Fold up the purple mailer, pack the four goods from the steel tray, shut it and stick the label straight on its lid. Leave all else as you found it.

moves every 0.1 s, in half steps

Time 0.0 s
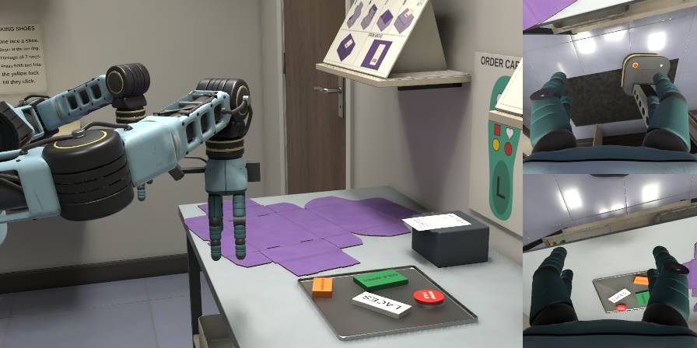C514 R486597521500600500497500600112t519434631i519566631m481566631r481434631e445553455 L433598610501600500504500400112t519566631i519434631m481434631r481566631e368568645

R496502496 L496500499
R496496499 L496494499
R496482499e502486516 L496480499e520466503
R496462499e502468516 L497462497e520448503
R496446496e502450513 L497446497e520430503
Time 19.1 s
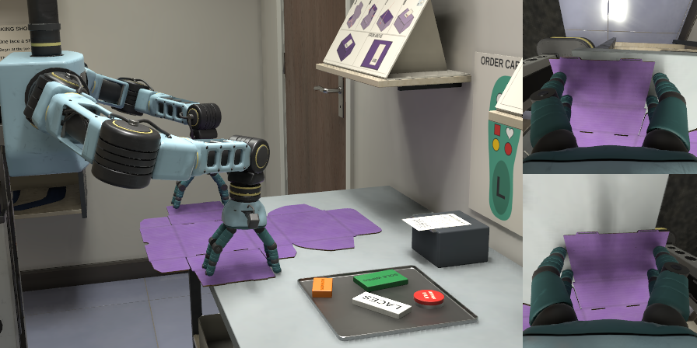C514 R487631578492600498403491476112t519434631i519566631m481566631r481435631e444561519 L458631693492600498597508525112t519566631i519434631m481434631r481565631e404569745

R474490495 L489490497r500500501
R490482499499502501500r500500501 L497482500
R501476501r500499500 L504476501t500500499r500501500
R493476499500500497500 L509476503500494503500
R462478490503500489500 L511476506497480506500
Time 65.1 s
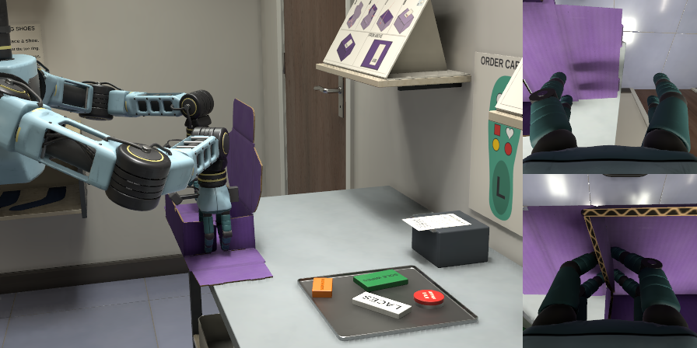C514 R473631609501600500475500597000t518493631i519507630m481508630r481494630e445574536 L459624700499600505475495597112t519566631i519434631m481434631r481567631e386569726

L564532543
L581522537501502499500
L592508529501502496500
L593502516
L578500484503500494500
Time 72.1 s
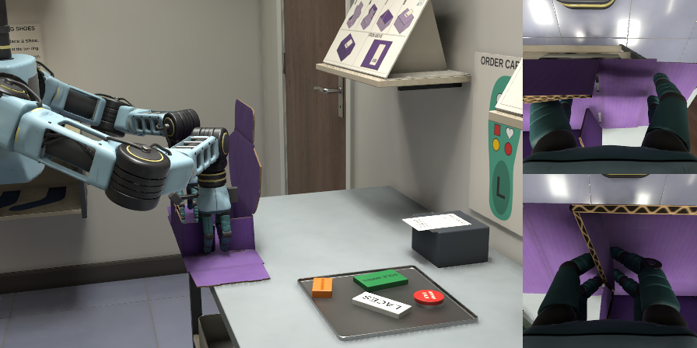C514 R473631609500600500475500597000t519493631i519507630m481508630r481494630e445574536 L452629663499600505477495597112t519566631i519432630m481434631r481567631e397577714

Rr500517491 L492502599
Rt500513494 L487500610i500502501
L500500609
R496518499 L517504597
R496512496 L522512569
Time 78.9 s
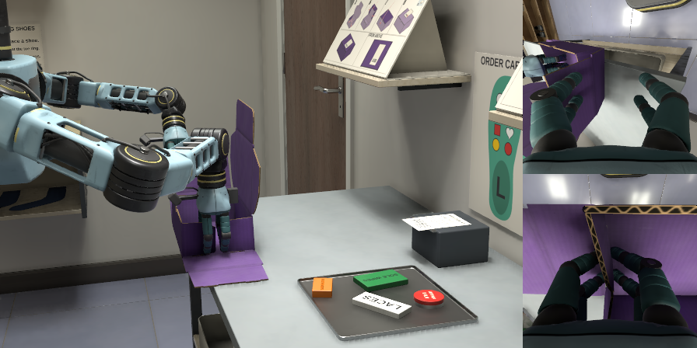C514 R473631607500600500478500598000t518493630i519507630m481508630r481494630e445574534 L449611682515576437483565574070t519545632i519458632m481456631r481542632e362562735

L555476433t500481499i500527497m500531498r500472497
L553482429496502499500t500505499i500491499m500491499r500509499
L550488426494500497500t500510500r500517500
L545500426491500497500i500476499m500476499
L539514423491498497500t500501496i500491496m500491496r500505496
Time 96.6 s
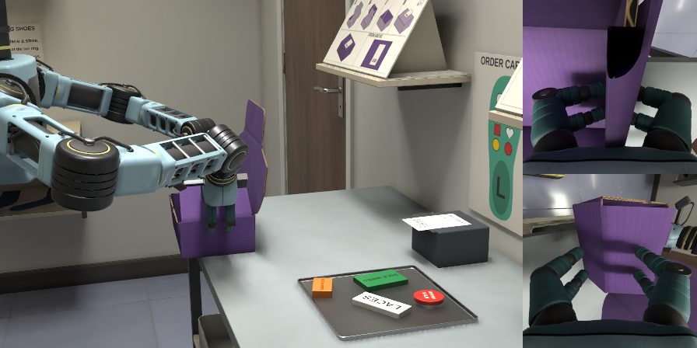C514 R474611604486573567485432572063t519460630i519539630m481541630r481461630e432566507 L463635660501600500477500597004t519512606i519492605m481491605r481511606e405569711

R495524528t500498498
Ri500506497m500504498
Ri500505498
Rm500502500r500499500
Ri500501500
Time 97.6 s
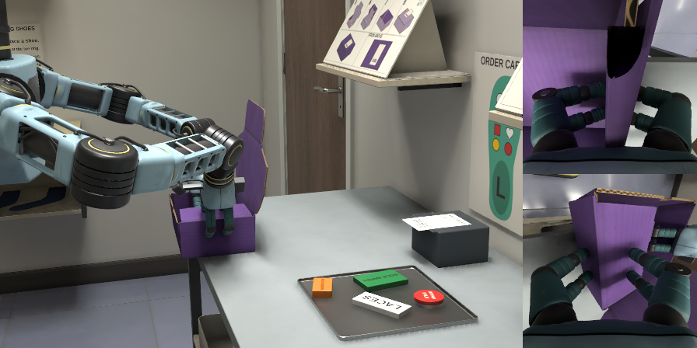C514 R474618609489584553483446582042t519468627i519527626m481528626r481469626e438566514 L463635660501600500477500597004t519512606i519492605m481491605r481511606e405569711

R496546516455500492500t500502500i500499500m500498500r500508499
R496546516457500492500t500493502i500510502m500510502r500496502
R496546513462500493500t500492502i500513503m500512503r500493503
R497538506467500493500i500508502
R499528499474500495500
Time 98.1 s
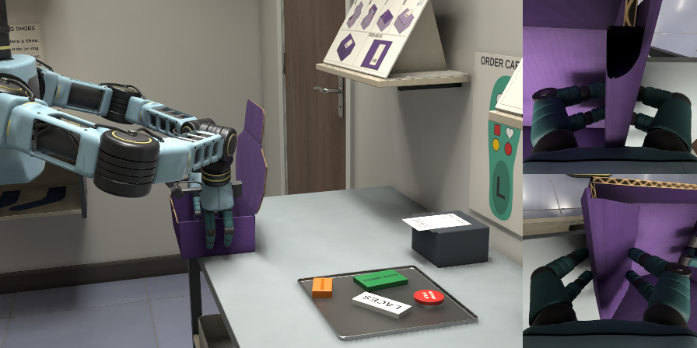C514 R473626610495596527481472594051t519465628i519532626m481532627r481466627e444565525 L463635660501600500477500597004t519512606i519492605m481491605r481511606e405569711

R499522493479500496500i500501500m500501500
R500518494483500497500t500500499m500500499r500501499
R499516493483500497500
R500516494483500497500
R500514492483500497500i500499499
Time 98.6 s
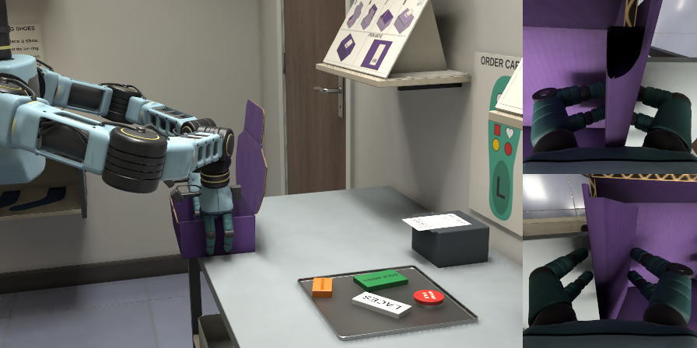C514 R474629609497599515480485597053t519464627i519534626m481534626r481467626e446565529 L463635660501600500478500597004t519512606i519492605m481491605r481511606e405569711

R501512490483500497500t500500499
R501508487482500496500
R501506487480500495500i500499499m500499499r500500499
R500506489482500496500
hold
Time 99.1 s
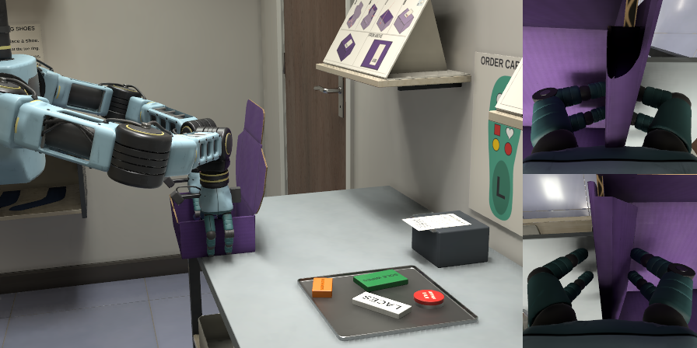C514 R474630606500600503480497598053t519464626i519534625m481534626r481468626e447564533 L463635660501600500478500597004t519512606i519492605m481491605r481511606e405569711

Rt500500499r500500499
Ri500499499
Rt500501499i500498499m500498499r500501499
Ri500497498m500496498r500502499
Rt500502499i500495499m500495498r500503499
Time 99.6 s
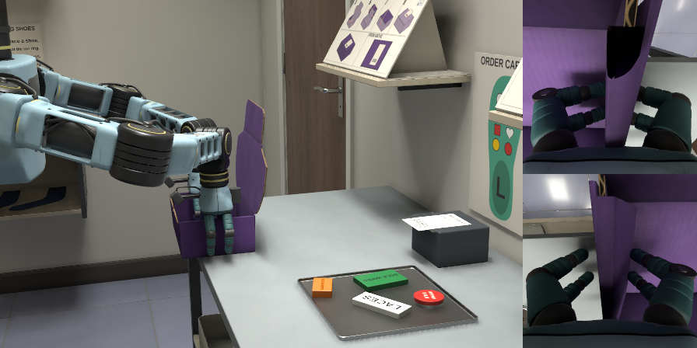C514 R474631606500600500480500598051t519465625i519533624m481533624r481469624e448564533 L463635660501600500478500597004t519512606i519492605m481491605r481511606e405569711

Rt500503499i500494498m500494498r500504498
Rt500503499i500494498m500494498r500504498
Rt500503499i500494498m500494498r500505498
R500502497t500503498i500494497m500494497r500504498
Rt500503498i500494497m500494497r500504498
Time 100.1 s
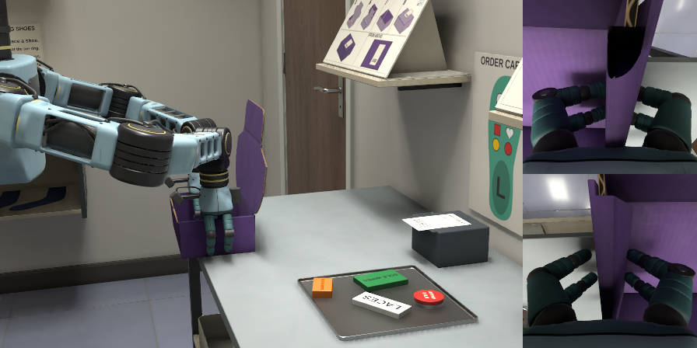C514 R474631606500600500480500598041t519470623i519528622m481528622r481475622e448564533 L463635660501600500478500597004t519512606i519492605m481491605r481511606e405569711

Rt500503498i500493497m500493497r500504498
Rt500503498i500493496m500493496r500504497
Rt500503498i500492496m500492496r500504497
Rt500503498i500492496m500492496r500504497
Rt500502497i500492495m500492495r500504497
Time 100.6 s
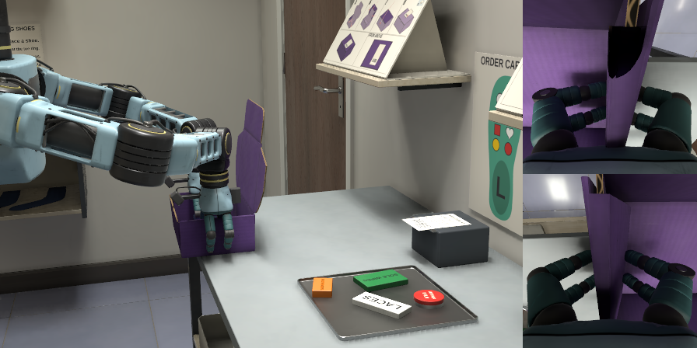C514 R474631606500600500480500598034t519475620i519524619m481524620r481480618e448564533 L463635660501600499478501597004t519512606i519492605m481491605r481511606e405569711

Rt500502497i500491495m500491495r500503497
Rt500508489i500486485m500486485r500508488
Rt500509489i500485485m500485485r500508488
Rt500507490i500486485m500486485r500507489
R500500494t500501499i500497496m500497496r500499499 Lt500495495
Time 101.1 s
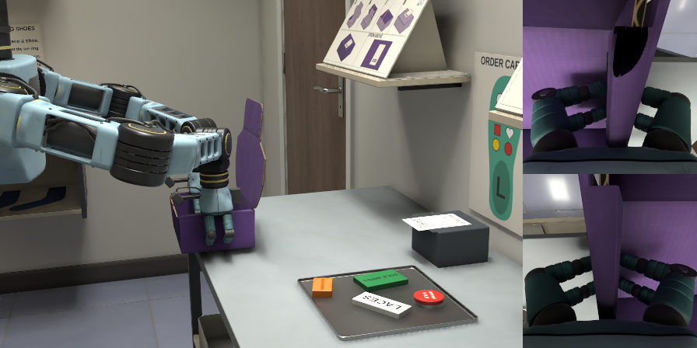C514 R474631606500600499480501598016t519484607i519516609m481516609r481486607e448564534 L463635660501600498478502597004t519512606i519492605m481491605r481510605e404569711

Rt500500501i500496498m500496498r500502500
Rt500503499i500492495m500492495r500507497
Rt500507495i500487491m500486491r500512492
R500502497t500508495i500486490m500486490r500513491
Rt500505497i500489492m500489492r500511492
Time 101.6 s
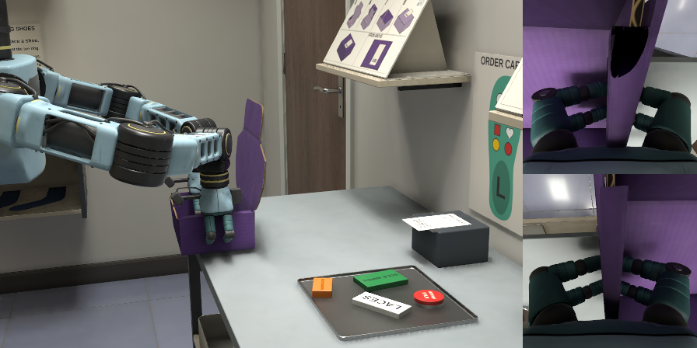C514 R474631605500600500480500598005t519489606i519510605m481510606r481489606e448564533 L463635660501600499478501597004t519512606i519492605m481491605r481510605e404569711

Rt500501499i500496498m500496497r500506496
Ri500497499m500496498r500506497
Rt500502499i500495498m500495497r500507496
Rt500504497i500492495m500492494r500510493
R499502499t500506495i500489491m500489491r500513489
Rt500506495m500488490r500514488
hold
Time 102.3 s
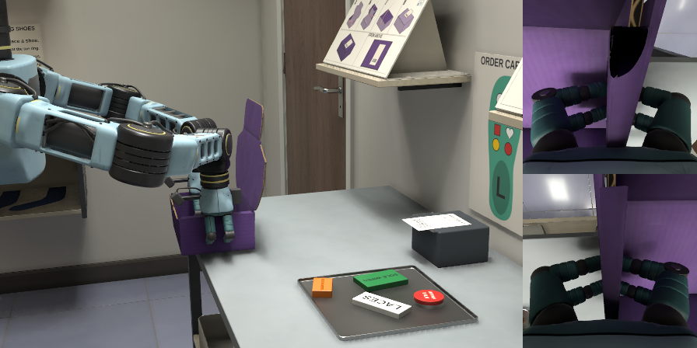C514 R474631605500600500480500598004t519489605i519509606m481509606r481490606e448564533 L463635660501600499478501597004t519512606i519492605m481491605r481510605e404569711

Rm500489491r500513489
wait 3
R499510499t500503498i500492495m500492494r500510492
R499518499t500502499i500495497m500494496r500508494
R497526500t500501499i500497498m500496497r500506495
R497528500t500500499i500498498m500497498r500505496
R497530500t500500499i500499499m500498499r500505497
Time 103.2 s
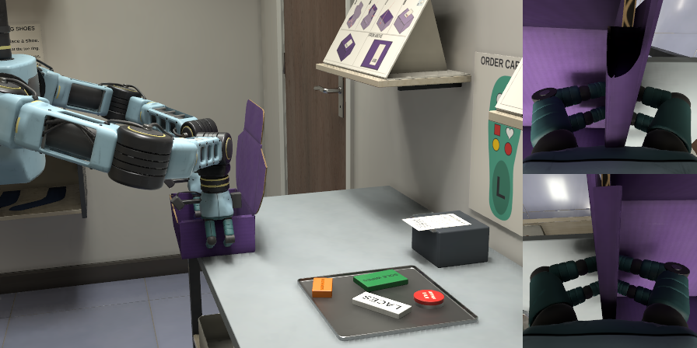C514 R474633605500600500480500598005t519489606i519510606m481510606r481489606e447565533 L463635660501600500478500597004t519512606i519492605m481491605r481510605e405569711

R497534500t500499500i500499500m500499499r500504498
R497532500i500500501m500499500r500503500
hold
Ri500498499m500498499
Rr500502500
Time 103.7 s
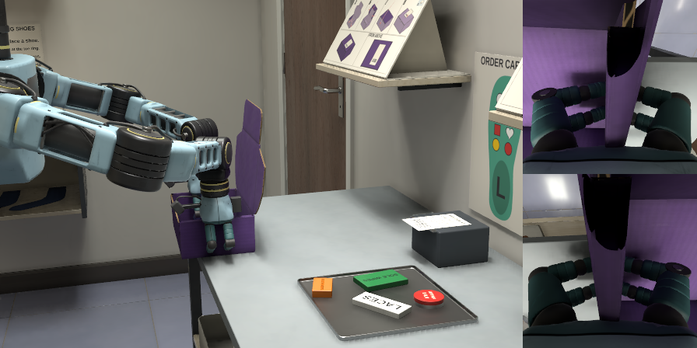C514 R475635605501600500481500598007t519487606i519510606m481510606r481489605e447566533 L463635660500600500478500597004t519512606i519492605m481491605r481510605e405569711

Rt500500501r500502501
Ri500499500m500499500
R497512500t500501500i500498499m500498499r500503500 L496510501t500497496i500507494m500508493r500491493
R497500500r500504499 L496498501t500498498i500505496m500506495r500493495
R497494500 L496492501t500499498i500504497m500505496r500494496
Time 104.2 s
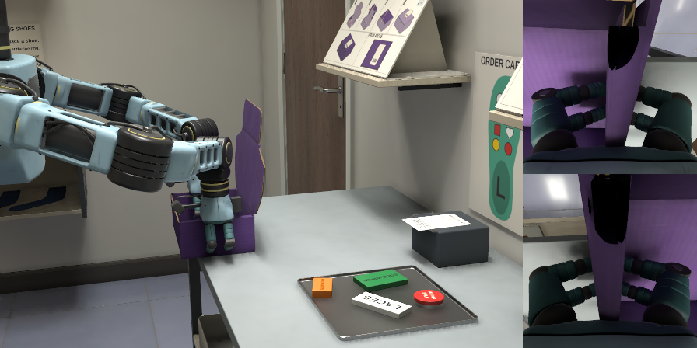C514 R475635605500600500480500598007t519488607i519510606m481510606r481489605e447566533 L463635660500600500478500597005t519513606i519492605m481491606r481511606e405569711

Lt500499499i500503498m500504497r500495497
Rm500497499 Lt500500499i500503498m500503497r500496497
Ri500497498m500497498 Li500502498
Lm500502498
Lr500496497
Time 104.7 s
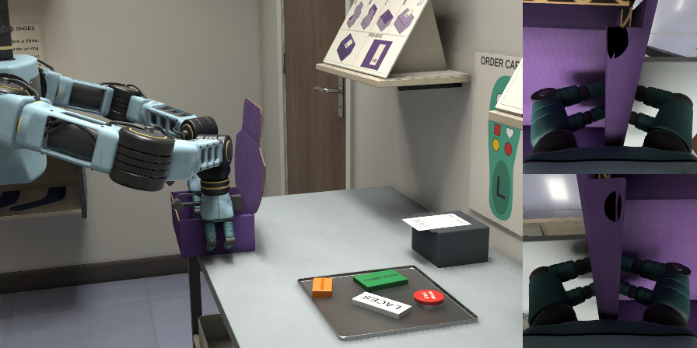C514 R474634605500600500480500598007t519488607i519511606m481511606r481489606e447566533 L463634660500600500478500597007t519514606i519491606m481490606r481512607e404568712

Li500502498
Lt500500499 B506501500
Lm500502498 B517502499
Li500501498r500497497 B530503499
Lt500499500i500501499r500497498 B539504499
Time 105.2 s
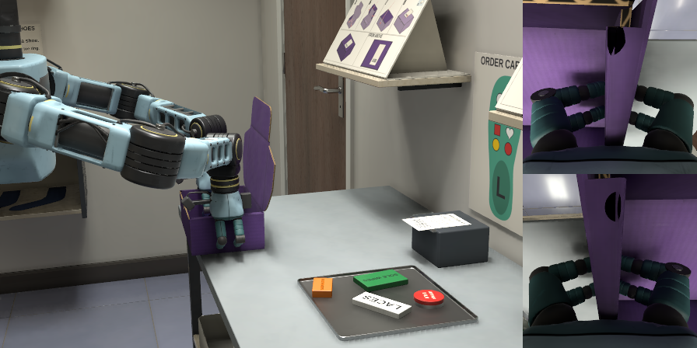C514 R482634608500600500480500598007t519488607i519511606m481511606r481489606e453566535 L470634662500600500478500598008t519514606i519491606m481490606r481512607e411568713

B545505499
B547505498
B545505498
Lt500497499i500505498m500505498r500494497 B538505499
B529504499
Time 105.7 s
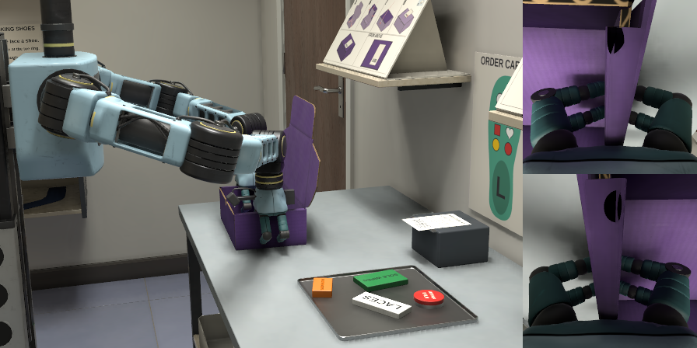C514 R504635615500600500481500598007t519488607i519511606m481511606r481489606e474566542 L492634670500600500478500598006t519513606i519491606m481490606r481512607e432568721

B518502499
hold
hold
Lr500494496
Rt500500501
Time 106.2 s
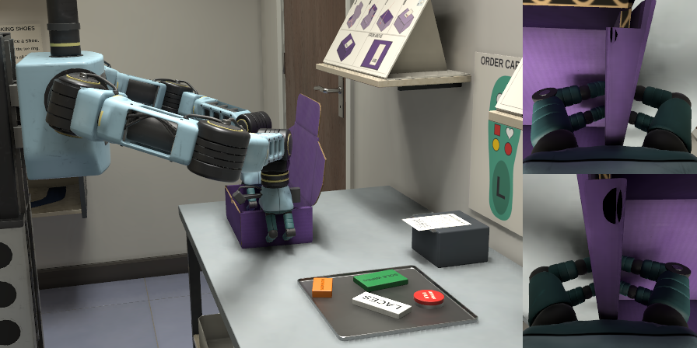C514 R505634616500600500481500598007t519488607i519511606m481511606r481489606e478566544 L494634670500600500479500598005t519513607i519491607m481490607r481512607e437568723

Rm500496497r500504497
hold
Rt500500499
hold
hold
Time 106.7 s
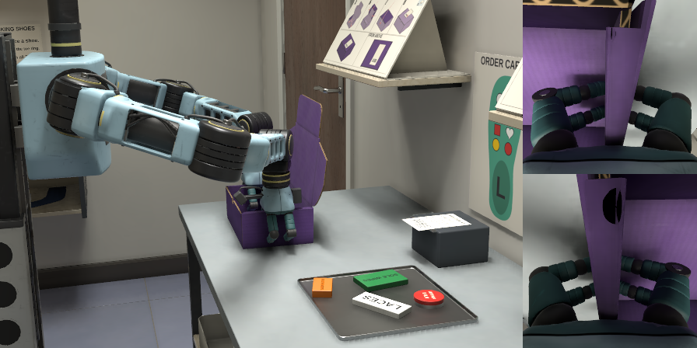C514 R506634616500600500481500598007t519487607i519511606m481510606r481489606e478566544 L495634670500600500479500598005t519513607i519491607m481490607r481511607e437568723

Rt500501499m500497498r500504498
hold
hold
hold
R509498508501496499500 L500498508500496500500
R519496515501492499500 L503498514500492500500
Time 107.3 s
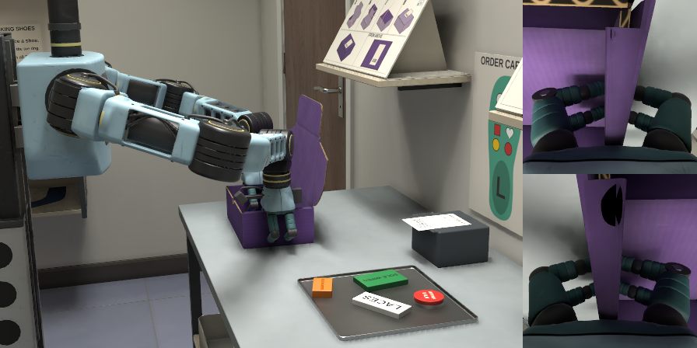C514 R507634616500600500480500598007t519488606i519511606m481511606r481489606e478566544 L495634671500600500478500597005t519513607i519491607m481490607r481511607e437568723

R520498517 L504502516500490500500
R511502511i500498499m500498499r500503499 L502506510t500499500i500503498m500504498r500495498
R501504504500498497500i500499500m500499500r500501500 Li500501499m500501499r500498499
R497504500t500499500i500501500m500501500r500499500 Lt500501500i500499500m500499500r500501500
Rt500497500i500503500m500503500r500497500 Lt500503500i500497500m500497500r500503500
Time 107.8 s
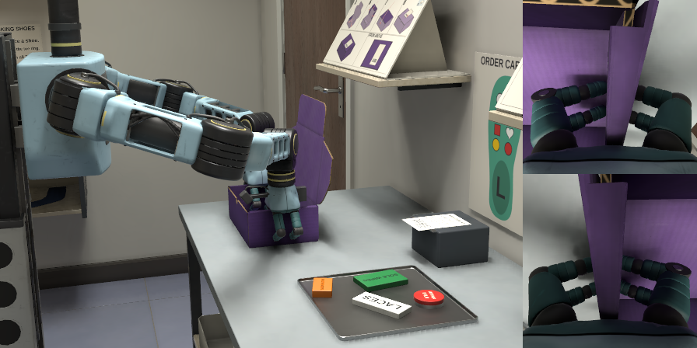C514 R509634618501600500477500597008t519487606i519512607m481512607r481488607e479566547 L496634673500600500474500597008t519514607i519490607m481489607r481512608e436568723

Rt500495500i500505499m500505499r500496499 Lt500505500i500495500m500495500r500505500
Rt500497500 Lt500506501i500491501m500492501r500507501
Rt500498500i500504500m500504500r500497500 Lt500503501m500492501r500505501
Rt500498501i500503502m500503502r500496502 Lt500501501i500495502m500495501
R496496499t500495501i500506502m500506502r500494502 L496496499t500503501i500495501m500495501r500504501
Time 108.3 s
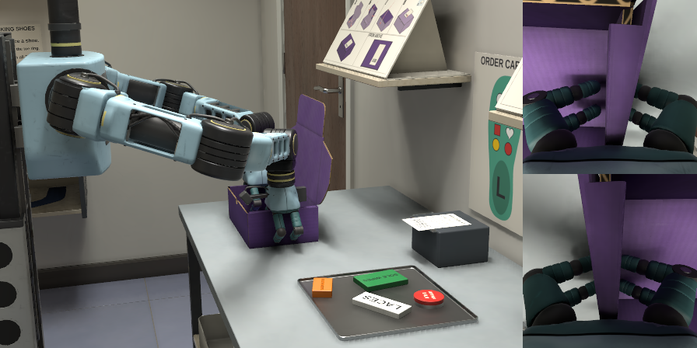C514 R509635618501600500477500597019t519482607i519517607m481517607r481483607e479566547 L496635673500600500474500597022t519519608i519481608m481480608r481519609e436568723

R496472499t500495502i500505502m500505502r500494502 L499472499i500496501
R496442499t500495501i500506501m500506501r500494501 L497442500t500504500i500495500m500496500r500505500
R489412497t500497501i500504501m500504501r500496501 L490412502501502499500t500503500i500497500r500503500
R479394493499500501500t500497501i500503501m500503501r500497501 L480394500t500503501i500497501m500497501r500503501
R472384489i500502501m500502501r500498501 L473386502500504500500
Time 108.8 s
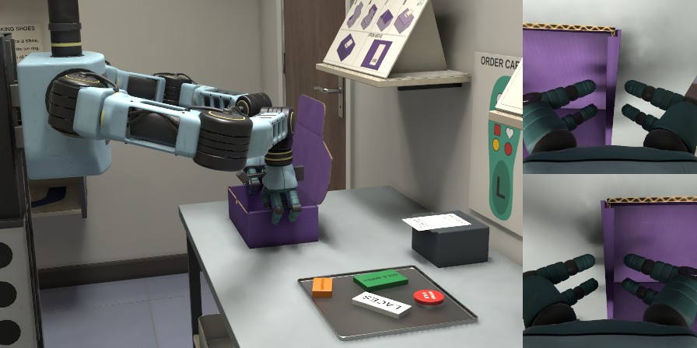C514 R508621618501600501478500597032t519476609i519524609m481524609r481476609e479561545 L494621673501600500475500597032t519525609i519476609m481476609r481524609e436564725

R472386489500498503500 L470388502r500501500
R477418492 L479418502500504503500
R486456494 L486454500
hold
R497496500499500501500
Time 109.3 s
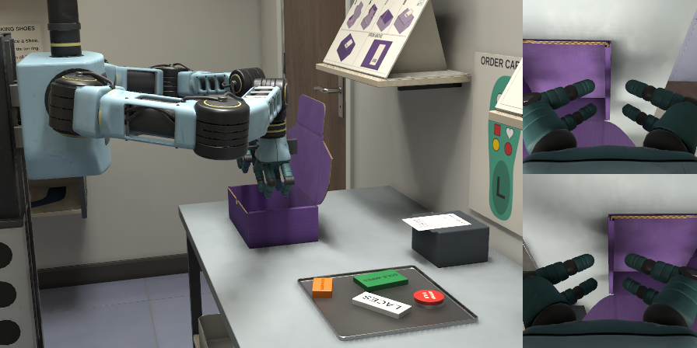C514 R505608617500600501477499597033t519475609i519525609m481525609r481475609e479556542 L491608673500600500477500597034t519525610i519475610m481475610r481525609e436558727

L497500500500500500500
hold
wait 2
L496502499
L494502497
hold
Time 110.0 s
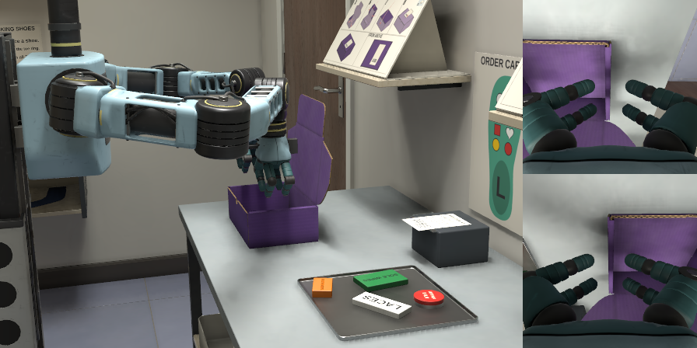C514 R505608617500600500477500597033t519475609i519525609m481525609r481475609e480556543 L491608673500600500477500597034t519525610i519475610m481475610r481525609e435558727

hold
L496500499
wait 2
Lt500502502i500498502m500498502r500502502
Lt500510512i500489512m500490512r500511512
Lt500523519i500474520m500475520r500526520
Lt500531518i500466518m500466518r500534519
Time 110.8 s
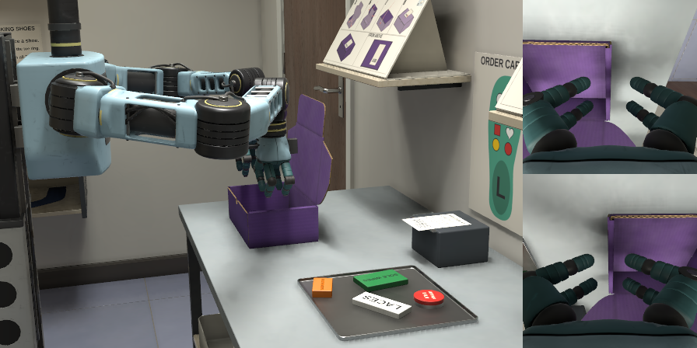C514 R505608617500600500477500597033t519475609i519525609m481525609r481475609e480556543 L491608673500600500477500597056t519537622i519464621m481465621r481535621e435558727

Lt500529509i500471510m500471510r500529511
Li500485503m500484503r500516503
Li500491500m500491500r500509500
Li500496500
hold
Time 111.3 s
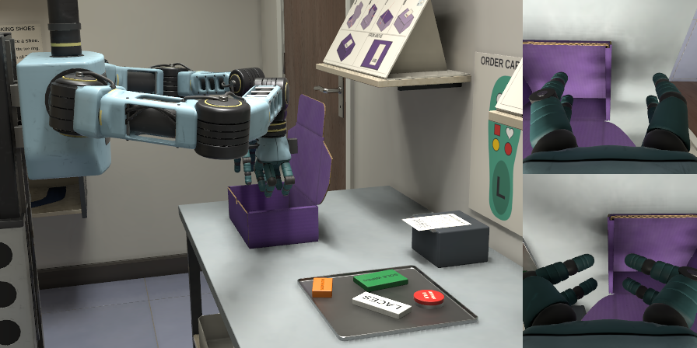C514 R505608617500600500477500597033t519475609i519525609m481525609r481475609e480556543 L491608673500600500477500597112t519566631i519434631m481434631r481566631e435558727

Rt500498503i500502503m500502503r500498503
Rt500490512i500511512m500511512r500489512
Rt500477519i500526520m500526520r500474520
Rt500469517i500534518m500534518r500466518
Rt500471509i500529510m500529510r500471510
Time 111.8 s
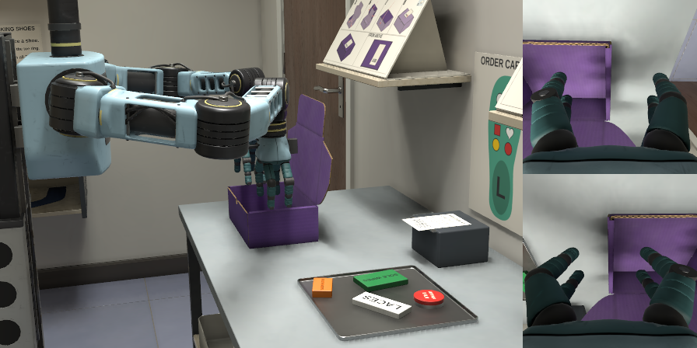C514 R505608617500600500477500597091t519446630i519553630m481553630r481447630e480556543 L491608673500600500477500597112t519566631i519434631m481433631r481567631e435558727

Ri500515503m500515503r500485503
Ri500509500m500509500r500491500
Rt500498500i500504500m500504500r500496500
hold
R505500472500498500500t500505500i500495500m500495500r500505500 L496492504496508493500t500498501i500503501m500504501r500496501
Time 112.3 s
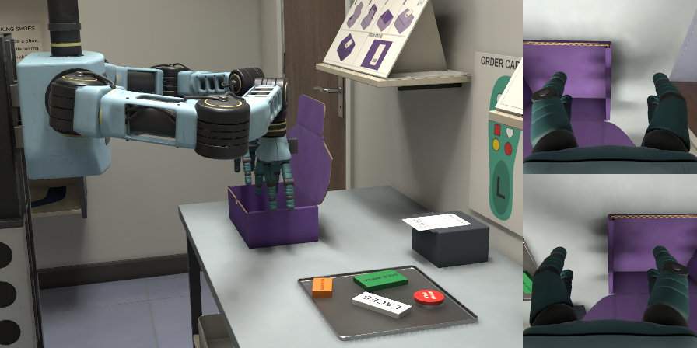C514 R505608617500600500477500597112t519434631i519566631m481566631r481434631e480556543 L491608673500600500477500597112t519566631i519434631m481434631r481567631e435558727

R519500423500496500500i500495500m500495500r500505500 L496476516487522482500t500494502i500510503m500510503r500490503
R533498375500494500500t500511500i500489500m500489500r500512500 L495462526478534471500t500496500i500504500m500505500r500495500
R540498348500492500500t500511500i500489500m500489500r500511500 L492454531474542463500i500502499
R544498338500490500500t500511500i500489500m500489500r500511500 L490450533473546462500t500499498i500500498m500501498r500500498
R544498336499490499500t500511499i500490499m500490499r500511499 L493450535471548461500t500497499i500502499m500502499r500498499
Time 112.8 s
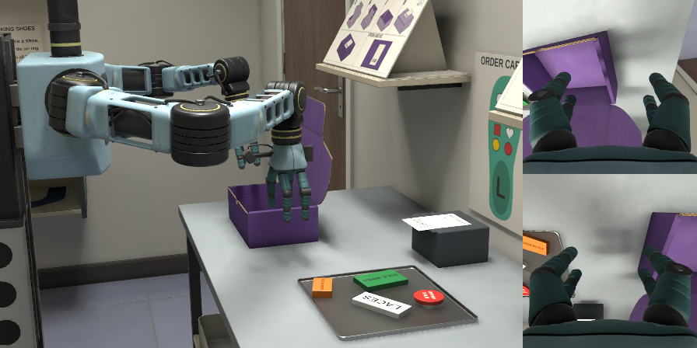C514 R512607592500600501472499596084t519450631i519551632m481551632r481449631e472555527 L491600677519597483503517599104t519560631i519440631m481440631r481560632e424557737

R559506348499490499500t500510500i500489500m500489500r500510500 L493452535471548461500t500496499i500504499m500504499r500497499
R584516372499492499500t500502500i500496500m500496500r500504500e489498486 L496452535471546461500t500495500i500504500m500505500r500496500
R609528397497492500500t500507500i500489500m500489500r500511500e520504525 L496452535471546461500t500495500i500505500m500505500r500496500
R629538417497492500500t500502500i500498500m500498500r500502500e544506558 L498452537471546461500t500494500i500505500m500505500r500495500
R641542428t500507500i500492500m500492500r500508500 L503452534471548461500t500494500i500505500m500505500r500491500
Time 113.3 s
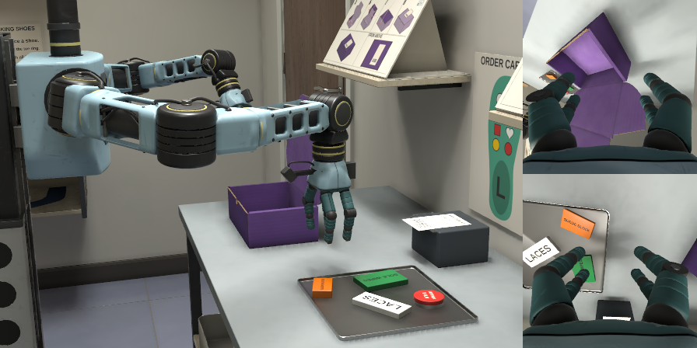C514 R532611569499600501466499594064t519460631i519540631m481540631r481460631e467554521 L490590684533583456540529587089t519552631i519447631m481447631r481554631e405556745

R644544434499494499500t500499500i500501500m500501500r500498500 L516450527471548461500t500494500i500505500m500505500r500496500
R618536445499494496500 L534448517471546461500t500494500i500505500m500505500r500496500
R572524467499496496500 L552446507471546461500t500495500i500505500m500505500r500496500
R530512484 L564444501471546461500t500494500i500505500m500505500r500490500
L569442495471546461500t500495500i500505500m500505500r500496500
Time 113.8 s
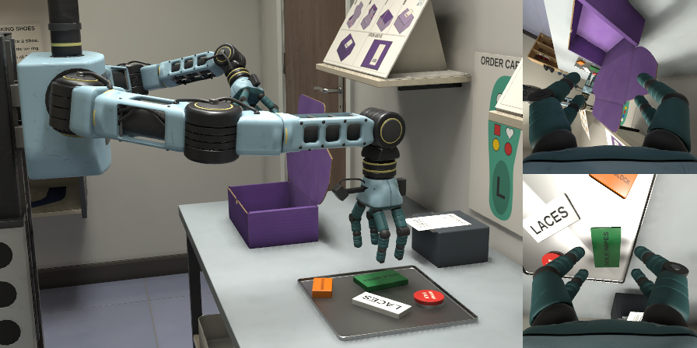C514 R551617561499600501463499593066t519459631i519541631m481541631r481459631e476556534 L500578686534563430573529562074t519543631i519453631m481454631r481545631e404558745

L572442495471546461500t500495500i500505500m500505500r500496500
L573444494471544461500t500495500i500505500m500505500r500496500
L575444495471544461500t500495500i500510500m500505500r500490500
L573444494471544461500t500495500i500505500m500505500r500496500
L558454492476538468500i500505500m500505500r500496500
